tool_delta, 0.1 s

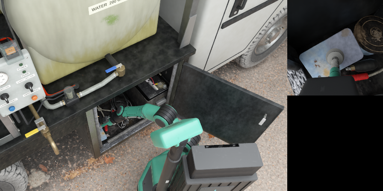R -198 1556 821, -61 79 2, -15 -14 98, 0. Camera 1620, 5 82 57, 100 -6 0

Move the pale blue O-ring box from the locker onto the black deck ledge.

R508502489500501500500
